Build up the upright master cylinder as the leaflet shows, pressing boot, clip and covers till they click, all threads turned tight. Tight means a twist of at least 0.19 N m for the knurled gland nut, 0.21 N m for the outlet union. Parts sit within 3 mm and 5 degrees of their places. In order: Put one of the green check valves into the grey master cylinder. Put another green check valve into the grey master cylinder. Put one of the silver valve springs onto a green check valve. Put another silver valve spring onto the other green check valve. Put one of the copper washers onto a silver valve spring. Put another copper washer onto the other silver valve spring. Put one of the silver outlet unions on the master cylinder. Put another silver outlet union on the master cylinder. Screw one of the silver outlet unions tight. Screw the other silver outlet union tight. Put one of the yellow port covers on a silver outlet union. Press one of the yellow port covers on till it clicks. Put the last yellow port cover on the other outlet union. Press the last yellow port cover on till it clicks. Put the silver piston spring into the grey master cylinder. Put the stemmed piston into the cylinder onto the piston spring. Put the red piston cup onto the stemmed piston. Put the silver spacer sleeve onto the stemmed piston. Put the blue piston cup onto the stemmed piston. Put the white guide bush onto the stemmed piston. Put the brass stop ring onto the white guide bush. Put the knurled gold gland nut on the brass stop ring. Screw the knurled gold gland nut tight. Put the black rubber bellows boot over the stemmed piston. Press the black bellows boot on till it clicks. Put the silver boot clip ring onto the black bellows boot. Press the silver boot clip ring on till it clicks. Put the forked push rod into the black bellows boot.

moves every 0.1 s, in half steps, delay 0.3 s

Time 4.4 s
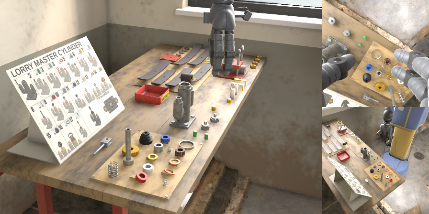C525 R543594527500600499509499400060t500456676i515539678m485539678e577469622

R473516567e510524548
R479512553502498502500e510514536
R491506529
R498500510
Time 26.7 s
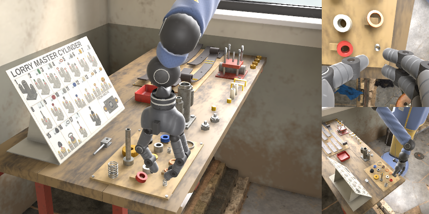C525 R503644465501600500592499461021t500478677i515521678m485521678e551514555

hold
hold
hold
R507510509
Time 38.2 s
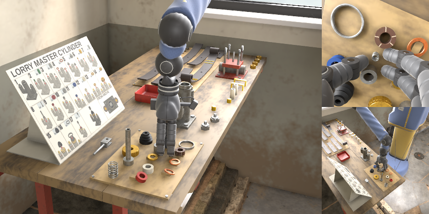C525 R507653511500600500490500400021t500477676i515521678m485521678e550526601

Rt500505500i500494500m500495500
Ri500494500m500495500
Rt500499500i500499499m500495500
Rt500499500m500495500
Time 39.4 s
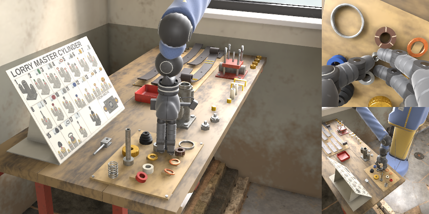C525 R507653511500600500490500400000t500488676i515512679m485507676e550526601

hold
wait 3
R504474501500494500500e502480498
R505448507500486498500
R510428528502472498500
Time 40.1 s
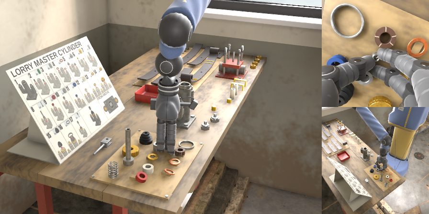C525 R507653511500600500490500400000t500488676i515512679m485504675e550526601

R518426552503458496500
R525428573503450494500
R527436583503446492500e531436560
R528440588503446492500e535438560
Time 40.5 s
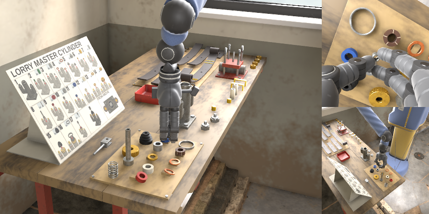C525 R509643515501600501506501400000t500488676i515512679m485504675e551518604

R528440590503446492500e537442561
R530442590503446492500e541444561
R530442590502446490500
R528442590502446490500
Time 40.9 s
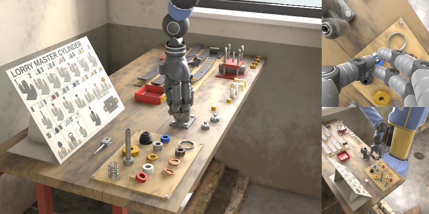C525 R515630533503600503544501410000t500488676i515512679m485504675e558504617

R528440590502446490500
R530440590502446490500e550450553
R530446590502450490500e551454551
R530468588501468494500e546474556
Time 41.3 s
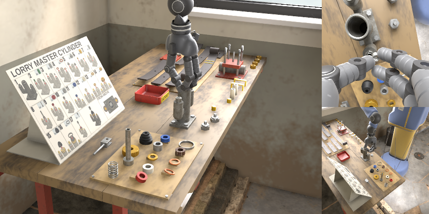C525 R521618553506600506576499434000t500488676i515512679m485504675e568492631

R527498581e535500558
R518538552e510526538
R507564521e486542512
R502566500502500498500e478542500
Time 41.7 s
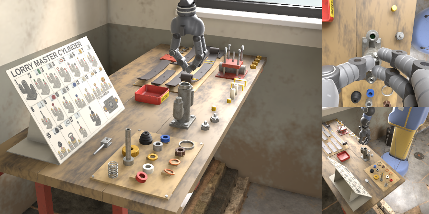C525 R527609572508599508591495459000t500488676i515512679m485504675e579483644

R503550496e482530497
R505524497e490520500
R504506499e497510504
hold
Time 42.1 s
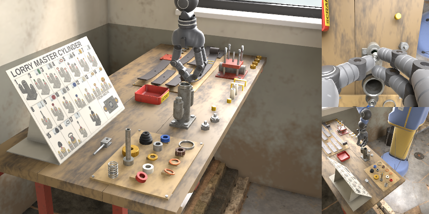C525 R528622577510599508591495459000t500488676i515512679m485504675e579489649

Rt500506498i500488495
hold
hold
hold
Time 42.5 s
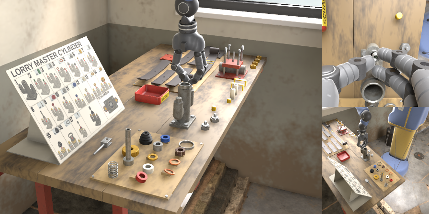C525 R528624577509599508591495459000t500488676i515512679m485504675e578491648

R501496496
hold
hold
hold
R502500498
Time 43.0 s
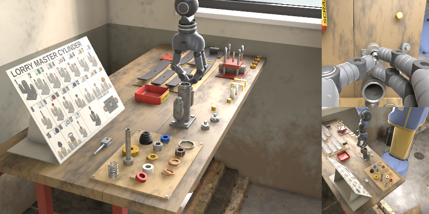C525 R528624577509599508591495459000t500488676i515512679m485504675e578491648

R500502498
R501504496
R501502496
R502502498
R502502498
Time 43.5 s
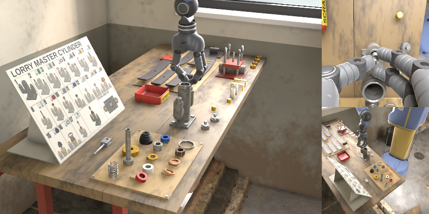C525 R528625577509599508591495459000t500488676i515512679m485504675e578492648

R503502496
R503500494
R503500494
R503500496
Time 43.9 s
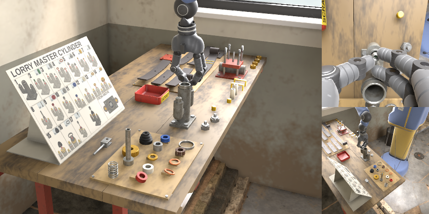C525 R528626576509599508591495459000t500488676i515512679m485504675e577492648

R502500498
R502502498
hold
hold
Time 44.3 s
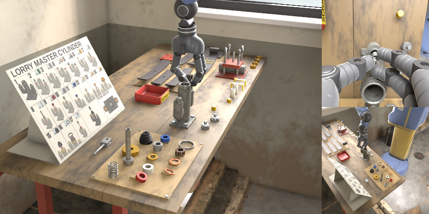C525 R528626576509599508591495459000t500488676i515512678m485504675e577493647

hold
hold
hold
R502496498
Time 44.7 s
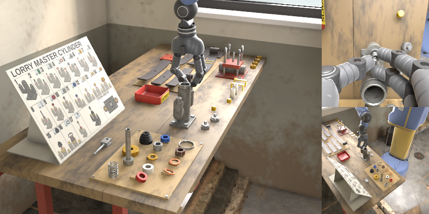C525 R528627576509599508591495459000t500487676i515512678m485504675e577493648

hold
hold
R502498498
hold
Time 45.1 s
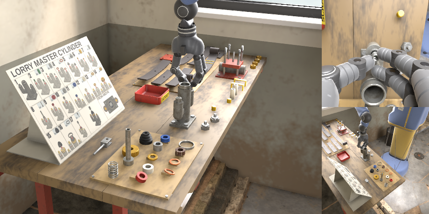C525 R528627576509599508591495459000t500487676i515512678m485504675e577493648

Rt500506498i500489496
Rt500495502i500501501m500512505
Rt500472509i500522506m500540511
Rt500438505i500557505m500555509
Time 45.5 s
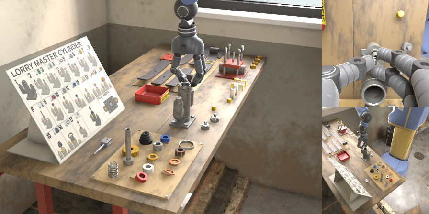C525 R528627576509599508591495459000t500487676i515512678m485504675e577493648

Rt500437500i500569499m500561501
Rt500455494i500545497m500542496
Rt500477494i500528493m500528494
Rt500487495i500514495m500518494
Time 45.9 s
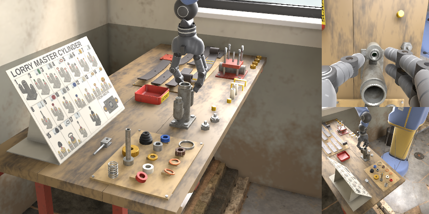C525 R528627576509599508591495459056t500458685i515535685m485539686e577493648

hold
R503498496t500501499i500500499m500502498
R499502480t500511499i500489499m500490499
R494506461500502502500t500512500m500489500
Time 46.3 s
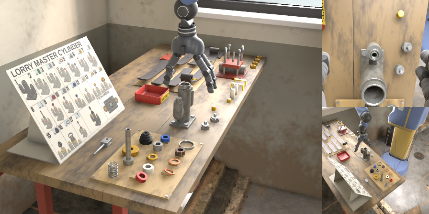C525 R528627576509599508591495459151t500411678i515586680m485584680e577493648

R490510448500504502500t500511499i500490499m500490499
R489510442500506502500t500508500i500488500m500490500
R490512436497506504500t500506500i500487501m500489500e472514459
R491514432497508504500t500506500i500487500m500489500
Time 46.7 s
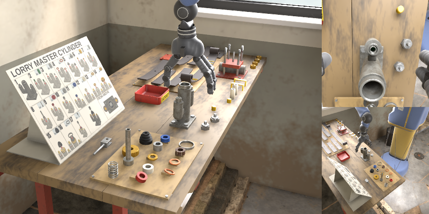C525 R527628572509599508591495458138t500419677i515579678m485579679e575494645

R491512432497508504500t500506500i500488500m500489500
R488512433499508504500t500507500i500489500m500489500
R488514433499506504500t500508500i500488500m500489500
R488514433497506504500t500509500i500488499m500489500e474520457
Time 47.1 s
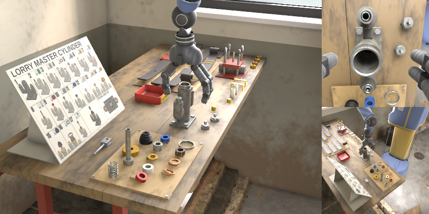C525 R525631559508599507589496454115t500428677i515564678m485567678e569496636

R489514431497508504500t500509500i500488494m500488498e475518453
R491514432497508504500t500509499i500488487m500488492
R489514431497508504500t500509500i500488484m500488487
R488512433497508504500t500509499i500490488m500488484
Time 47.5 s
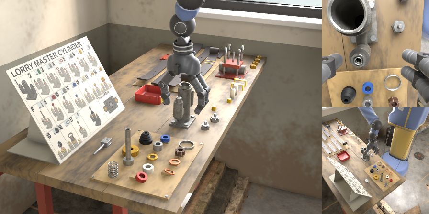C525 R522634545506600506586497449092t500437677i515550678m485553678e563500626

R488514433497508504500t500512492i500497494m500490489
R488514433497508504500t500512488i500497499m500497495e481520452
R490514434497506504500t500512484i500498500m500498499
R491514432499506504500t500510492i500499500
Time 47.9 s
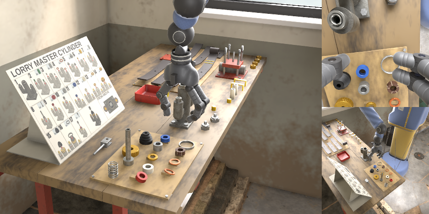C525 R519638531505600504583498444064t500449677i515533662m485536665e558504615

R488514433499508504500t500501502i500498499m500496499
R488512433497508504500t500497503i500499500m500499500
R490512436497508504500t500501496
R492512438497506504500t500504494e488522449
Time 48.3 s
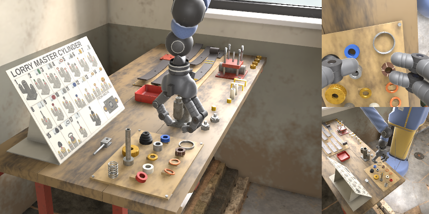C525 R516641517503600503580499440044t500465661i515531660m485532660e554508604

R491512442497506504500t500504496e490518450
R492510448497506504500t500500499i500498499m500499499
R495508457498504502500t500501500i500501500m500501500
R494506463498504502500i500501500
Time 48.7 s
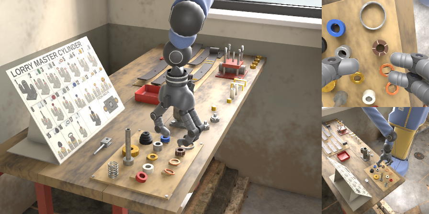C525 R513644504502600501576500435042t500466660i515530660m485530660e551513593

R495504467m500501501
R496504473
hold
R503500494
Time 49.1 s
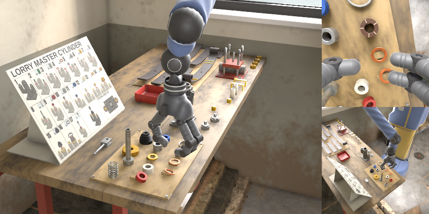C525 R511647494501600500574500433041t500467659i515530660m485530660e549516585

hold
hold
R511518508
R519536517
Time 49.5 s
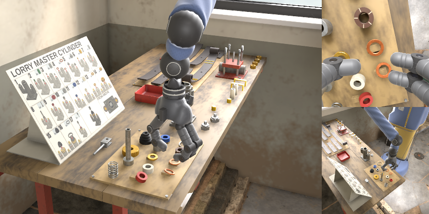C525 R511648491500600500574500432041t500467659i515531660m485531660e549517582

R518542515
R509532508
R506518501
hold
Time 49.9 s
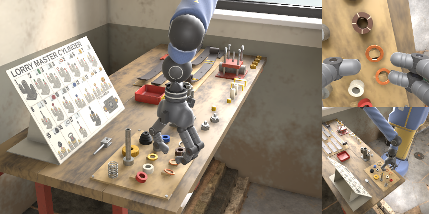C525 R513652493500600500574500432041t500467659i515531660m485531660e549520584

R502498498
Re501496496
hold
hold
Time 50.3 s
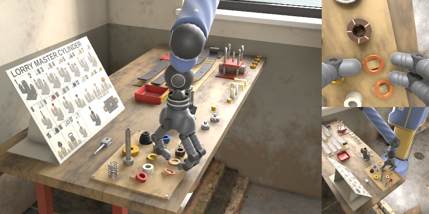C525 R514656494500600499574500432041t500467659i515531660m485531660e548523585

Rt500505500i500496500m500495500
Rt500506500i500495500
Ri500495500m500495500
Rt500503500i500495500m500495500
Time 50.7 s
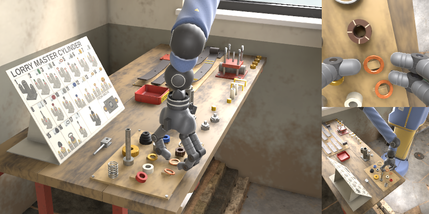C525 R514657494500600500574500432041t500467659i515531660m485531660e548522585

Rt500502500i500495500m500495500
Rt500502500i500495500m500495500
Rt500503500i500495500m500495500
Rt500504500i500495500m500495500
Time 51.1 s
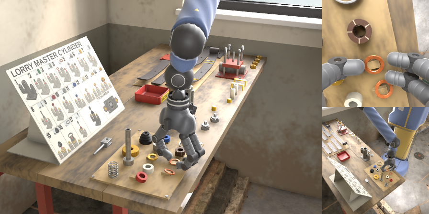C525 R514657494500600499574500432028t500474659i515524660m485524660e548522585

Rt500504499i500495500m500495499
Rt500504499i500495500m500495499
Rt500504500i500495500m500495500
Rt500504500i500495500m500495500
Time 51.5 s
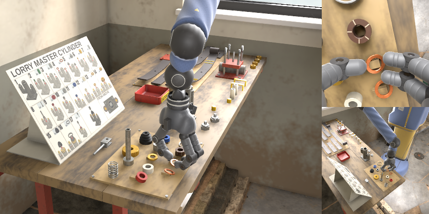C525 R514656494500600499574500432020t500476659i515519660m485519660e548522585

Rt500504500i500495500m500495500
Rt500499500i500495500m500495500
Ri500495500m500495500
Rt500501500i500500499m500500499
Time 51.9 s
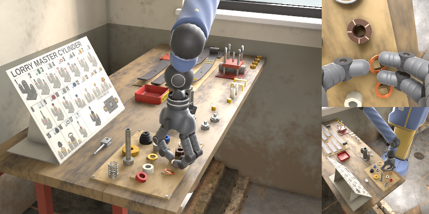C525 R514656494500600499574500432008t500482659i515512660m485512660e548522585

Rt500505498i500499499m500499499
Rt500506498i500499499
hold
Rm500499500
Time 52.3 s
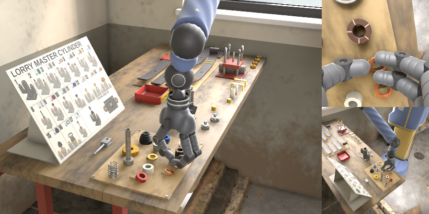C525 R514656494500600499574500432005t500481659i515508660m485508660e548522585

Rm500498500
Rt500503499i500499500
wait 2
R502498498t500501499i500501500m500502500
Rt500494500i500510501m500510501
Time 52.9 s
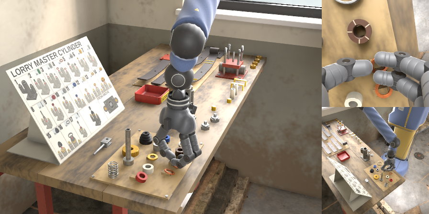C525 R514656494500600499574499432000t500485658i515508659m485507659e548522585

Rt500486501i500519502m500516502
Rt500483502i500521501m500521501
R500496498
Rt500493501
Rt500498500
